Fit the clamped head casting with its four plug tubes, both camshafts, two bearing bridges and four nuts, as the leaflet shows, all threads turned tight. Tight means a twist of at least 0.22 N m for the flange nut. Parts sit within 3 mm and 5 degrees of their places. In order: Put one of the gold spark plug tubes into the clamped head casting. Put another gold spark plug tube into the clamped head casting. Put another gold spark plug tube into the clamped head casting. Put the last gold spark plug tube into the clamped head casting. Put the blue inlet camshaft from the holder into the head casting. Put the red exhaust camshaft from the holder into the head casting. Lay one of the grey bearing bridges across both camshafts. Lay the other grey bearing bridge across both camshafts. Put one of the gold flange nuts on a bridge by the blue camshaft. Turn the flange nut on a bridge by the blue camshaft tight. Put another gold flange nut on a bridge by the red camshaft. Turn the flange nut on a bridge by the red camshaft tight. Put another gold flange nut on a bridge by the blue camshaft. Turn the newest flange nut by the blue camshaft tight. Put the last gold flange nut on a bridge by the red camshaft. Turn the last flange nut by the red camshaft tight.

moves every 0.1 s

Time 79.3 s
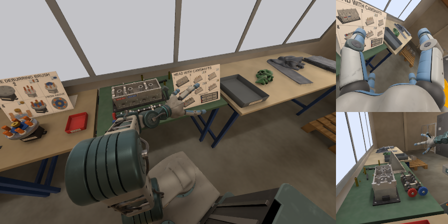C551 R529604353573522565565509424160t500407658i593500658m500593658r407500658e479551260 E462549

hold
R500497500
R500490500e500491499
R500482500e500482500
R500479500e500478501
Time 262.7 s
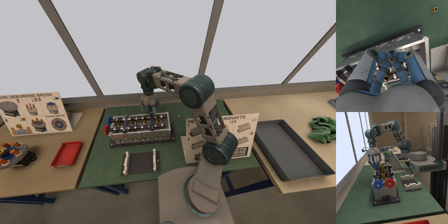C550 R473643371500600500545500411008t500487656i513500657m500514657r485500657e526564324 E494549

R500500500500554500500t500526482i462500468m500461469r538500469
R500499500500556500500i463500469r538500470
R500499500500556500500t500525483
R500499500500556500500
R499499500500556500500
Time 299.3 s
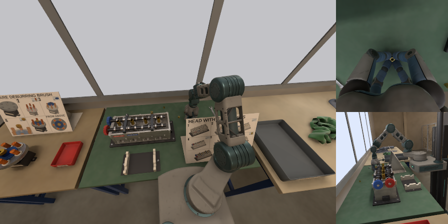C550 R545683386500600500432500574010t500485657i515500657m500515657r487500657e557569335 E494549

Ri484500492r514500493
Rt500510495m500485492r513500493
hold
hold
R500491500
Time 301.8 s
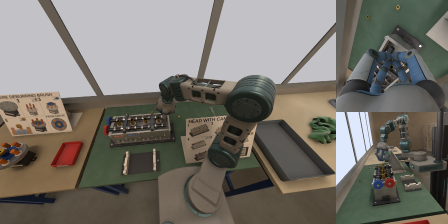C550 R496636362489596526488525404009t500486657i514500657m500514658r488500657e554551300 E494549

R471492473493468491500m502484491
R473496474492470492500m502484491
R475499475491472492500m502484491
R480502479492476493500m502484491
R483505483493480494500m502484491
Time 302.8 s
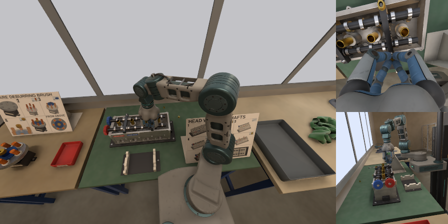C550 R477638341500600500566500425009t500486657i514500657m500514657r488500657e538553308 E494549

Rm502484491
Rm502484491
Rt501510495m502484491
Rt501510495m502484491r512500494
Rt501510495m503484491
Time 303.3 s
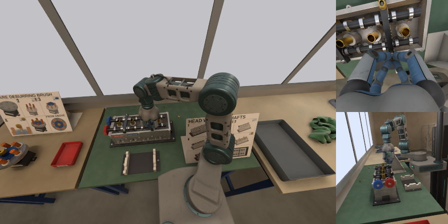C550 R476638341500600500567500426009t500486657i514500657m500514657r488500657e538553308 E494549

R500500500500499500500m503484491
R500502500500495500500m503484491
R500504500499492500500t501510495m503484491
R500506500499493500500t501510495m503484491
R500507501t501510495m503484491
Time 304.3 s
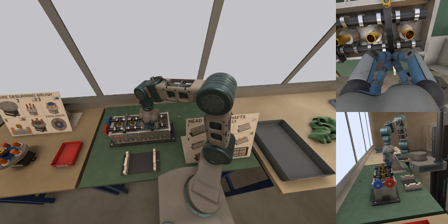C550 R476642341500600500569500428009t500486657i514500657m500514657r487500657e536554309 E494549

R500502500500544500500m503484491
R500502501500554499500m503484491
R500502501500557499500m503484491
R499502501500557500500m503484491
R499502500500557500500m503484491
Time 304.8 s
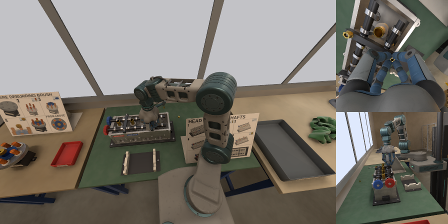C550 R476642341500600500476500403009t500486657i514500657m500514657r488500657e536554309 E494549

R499502500500557500500m503484491
R499502500500556500500t501509495m503484491r511500494
R499502499500556500500t501509495m503484491e499503501
R500502499500556499500t501509495m503484491
R500502499500556500500t501510495m503485491
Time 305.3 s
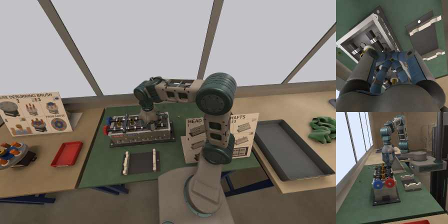C550 R476642341500600500404500472009t500485657i514500657m500514657r487500657e536554308 E494549

R500502499500557500500t501510496i484500491m503484491
R501501499500557500500t501510496m503484491
R501502500499556500500t501510496m503484491
R501502500499556500500t501509495i485500492m503484491
R501502500500557500500t501509495m503484491
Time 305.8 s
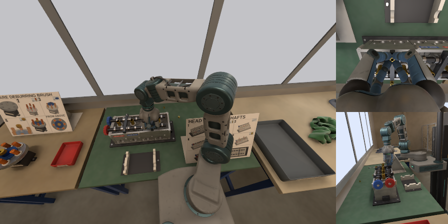C550 R477642341500600500421500562009t500486657i514500657m500514657r487500657e536553308 E494549

R501502500500557500500t501509495m503484491
R500502501500556500500t501509496m503484491
R500502501500556500500t501509496m503484491e500503501
R499502501500557500500t501509495m503484491
R499502500500557500500t501510495m503484491
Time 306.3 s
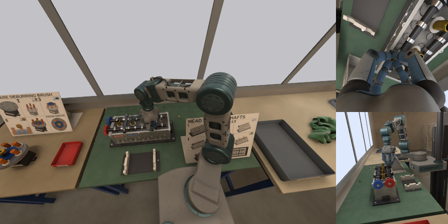C550 R476642342500600500515500599009t500486657i514500657m500514657r487500657e536554309 E494549

R499502500500557500500t501510495m503484491
R499502500500557500500i484500491m503484491
R499502499500557500500t501509496i484500492m503484491
R499502499500556500500t501509496m503484491
R500502499500556500500t501509496m503484491
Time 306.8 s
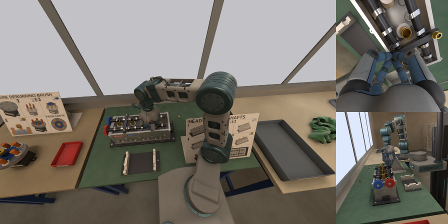C550 R476642341500600500597500526009t500486657i514500657m500514657r487500657e536553308 E494549

R500502500500556500500t501509495m503484491
R500502500500553500500t501510495m503484491
R500502500500534500500t501509495m503484491
Rm503484491
R500502500500502499500m503484491
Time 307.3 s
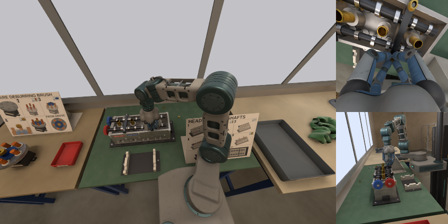C550 R476643341499600500594500466009t500486657i514500657m500514657r487500657e536553308 E494549

Rt501509496m503484491
Rt501509496m503484491
Rt501507497i488500494m502488494r508500496
Rt500502499i496500498m501496498r503500499
Rt500499500i501500500m500501500r499500500
Rt500497500i503500500m500503500r497500500
Rt500495500i505500500m500505500r495500500
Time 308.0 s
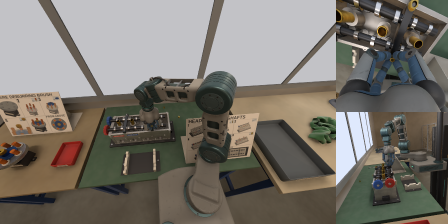C550 R476643341500600500594500466013t500484657i516500658m500516657r486500657e536553308 E494549

Rt500494500i506500500m500506500r492500500
Rr494500500
Rt500498500m500502500
R500499500500496500500i501500500
R500499500500477500500
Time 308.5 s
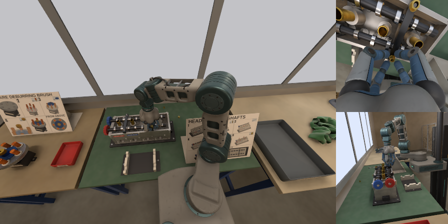C550 R476643341500600500596500472024t500478657i522500658m500521657r479500657e536553308 E494549

R500499501500456500500
R500499501500446500500
R500500500500444500500e503504500
R500500500500444500500
R501500500499444500500
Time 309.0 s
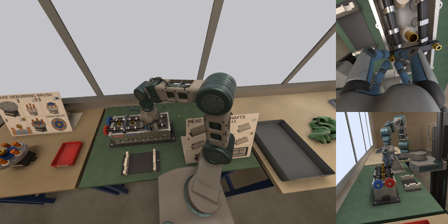C550 R476643341500600500575500567024t500478657i522500658m500521657r479500657e536554309 E494549

R499500500499444500500
R500500500500444501500
R501499500500445501500
R500500500500445500500
R499501500500444500500
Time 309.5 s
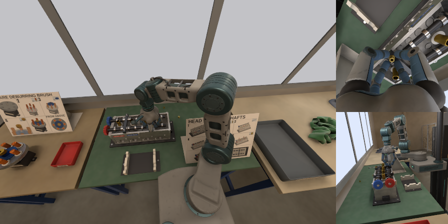C550 R476643341500600500479500598024t500478657i522500658m500521657r479500657e536554308 E494549

R500500500500444500500
R501500500500444500500
R500500500500444500500
R499500500500444500500
R500500500500445500500
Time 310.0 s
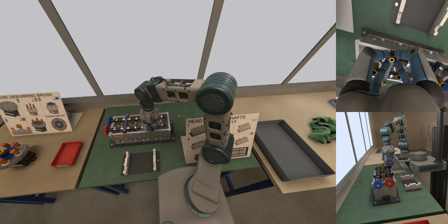C550 R476643341500600500408500540024t500478657i522500658m500521657r479500657e536554309 E494549

R500500500500445500500
R500500500500444500500
R500500500501444500500
R500500500501444500500
R500500500500444500500
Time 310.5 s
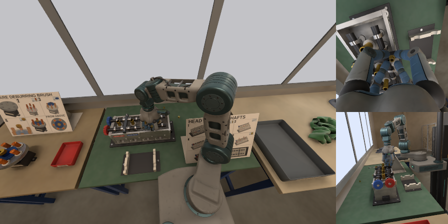C550 R476643341500600500427500432024t500478657i522500658m500521657r479500657e536554309 E494549

R500500500500445500500
R500500500500445500500
R500499499500444500500
R500500500500444500500e501503500
R500500500500444500500t500504500i495500500m500495500r504500500
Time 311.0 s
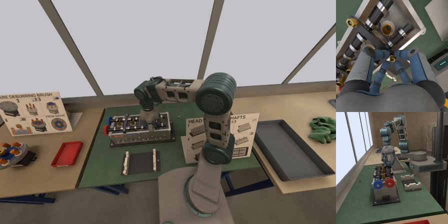C550 R476643341500600499522499403024t500479657i522500658m500521657r479500657e536554309 E494549

R501500500500444500500
R500500500500448501500t500504500i495500500m500495500r504500500
R500500500500468501500t500505500i494500500m500495500r504500500
R501500500500489500500i495500500m500495500r504500500
R500500500t500505500i494500500m500495500r504500500
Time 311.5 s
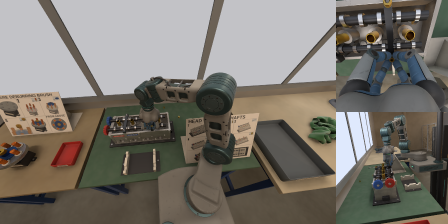C550 R476643341500600499574499433010t500485658i515500658m500515658r484500658e536554309 E494549

Rt500501499i497500498m500498499r501500499
R500500500501504500500t500510494i482500489m500483490r516500491
R500500500501523500500t500520486i467500476m500468477r531500478
R499500500500544500500t500527481i459500466m500460467r540500468
R499499500500554500500t500525483i460500468r538500470
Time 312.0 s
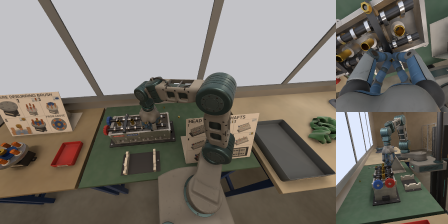C550 R476643341500600500538500407006t500487656i513500657m500513657r486500656e536554309 E494549

R499499500500556500500
R499499500500556500500i461500468
R499499500500556500500m500462469
R499499500501556500500e502502499
R499499500501556500500
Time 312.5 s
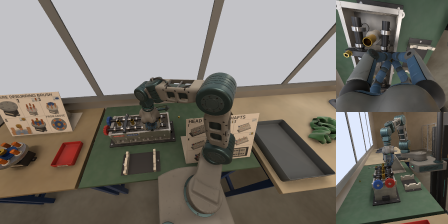C550 R476643341500600500438500421006t500487656i513500657m500512657r486500656e536554309 E494549

R500499500500556500500
R500499501500556500500
R500499501500556500500
R500499501500556500500
R500499500500556500500
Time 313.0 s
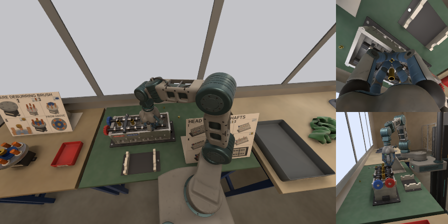C550 R476643341500600500401500515006t500487656i513500657m500512657r486500656e536554309 E494549

R500499500500556500500
R500499500500556500500
R500499500500556500500
R500499500500556500500
R500499500500556499500e501503500
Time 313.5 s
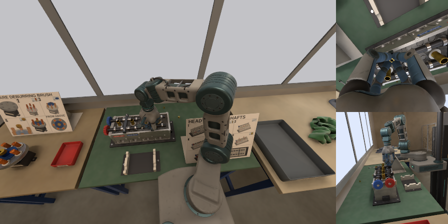C550 R476643341500600500464500593006t500487656i513500657m500512657r486500656e536553308 E494549

R500499500500555499500
R500499500500555500500
R500499500500556500500
R500499500500556500500
R500499500500556500500
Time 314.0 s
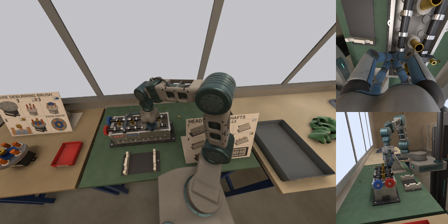C550 R476643341500600500563500578006t500487656i513500657m500512657r486500656e536554309 E494549

R500499500500556500500
R500499500501556500500
R500499500501556500500t500518489i469500478m500469478r530500479
R500499500500556500500t500506497i488500494m500489494r511500494
R500499500500552500500t500499500i501500500m500501500r499500500
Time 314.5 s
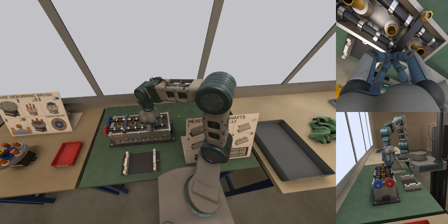C550 R476643341500600500599500484007t500487656i514500657m500513657r485500656e536553309 E494549

R500499500500532500500t500497500i503500500m500503500r497500500
R500499500500511500500t500495500i505500500m500505500r495500500
R500500500
R500500500500500500500t500498500r498500500
Rt500498500i503500500m500503500r499500500
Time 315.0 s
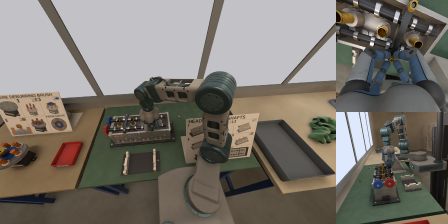C550 R476643341500600500594500465017t500482656i519500657m500518657r480500657e536553309 E494549

R500500499500496500500t500498501m500503500r499500500
R500500499500476500500t500497501i502500500r499500501
R500500500500456500500r499500501
R500500500500446500500i501500500r499500501
R500500500500444500500
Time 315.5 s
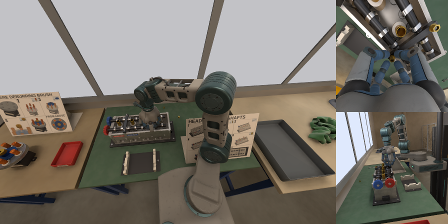C550 R476643341500600500595500530023t500479657i521500657m500521657r479500658e536553308 E494549

R500500500500444500500
R500500500500444500500
R500500500499444500500e502504501
R500500500499444500500
R501500500500445500500
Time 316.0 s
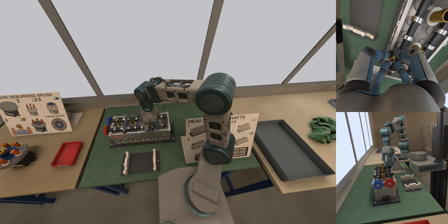C550 R476643341500600500521500598023t500479657i521500657m500521657r479500658e536554309 E494549

R500500500500445500500
R500500500500444500500
R501500500500444500500
R500500500500444500500
R499500500500444500500
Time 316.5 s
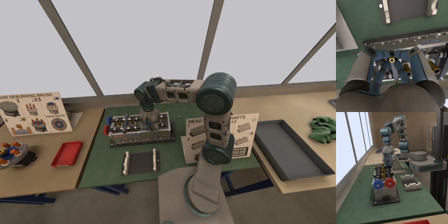C550 R476643341500600500433500574023t500479657i521500657m500521657r479500658e536554308 E494549

R500500500500445500500
R500500500500445500500
R500500500500444500500
R500500500500444500500
R500500500500444500500
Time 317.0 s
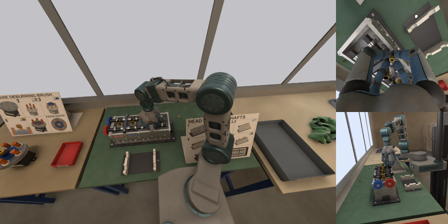C550 R476643341500600500405500468023t500479657i521500657m500521657r479500658e536554309 E494549

R500500500500444500500
R500500500500444500500
R500500499500445500500
R500499499500445500500
R500499500501444500500e501502499
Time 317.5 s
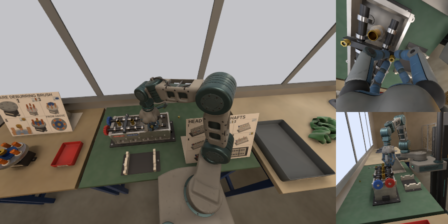C550 R476643341500600499480499402023t500479657i521500657m500521657r479500658e536554309 E494549

R500500501501444500500
R501500500500444500500t500504500i495500500m500496500r505500500
R500500500500444500500
R500500500500448500500t500504500i495500500m500496500r506500500
R500500500500468500500t500504500i495500500m500496500r506500500
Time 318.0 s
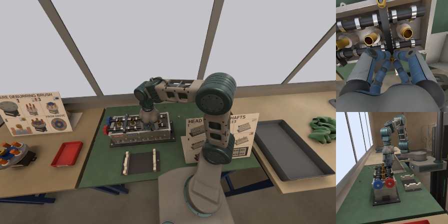C550 R476643341500600500571500430015t500483657i517500658m500517657r484500658e536554309 E494549

R500500500500489500500t500504500i495500500m500496500r506500500
Rt500504500i495500500m500496500r506500500
Rt500504498i492500496m500493497r508500496
R500500500500504500500t500514491i476500485m500477486r524500484
R500500500500524500500t500524484i463500471m500464473r537500470
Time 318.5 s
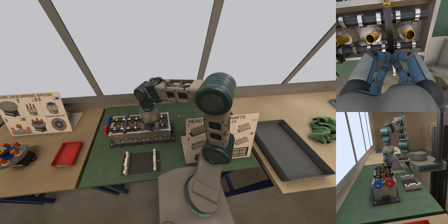C550 R476643341500600500569500428009t500486656i514500658m500514657r488500658e536554309 E494549

R500500500500544500500t500526482i460500467m500461469r540500466
R500499500500554500500t500525483r539500467
R501499500500556500500m500463470r538500468
R501499500500556500500e502502500
R501499500500556500500
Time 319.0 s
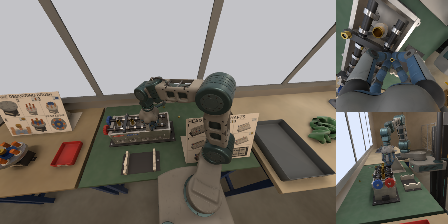C550 R476643341500600500475500403008t500487656i513500657m500514656r488500657e536554309 E494549

R501499499501556500500
R500499499500556499500
R500499499500556500500
R500499499500555500500
R500499499500555500500
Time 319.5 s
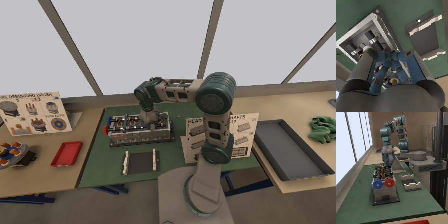C550 R476643341500600500407500463008t500487656i513500657m500514656r488500657e536554308 E494549

R500499499500556500500
R500499499500556500500
R500499499500556500500
R500499499500556500500e501502500
R499499499500555500500
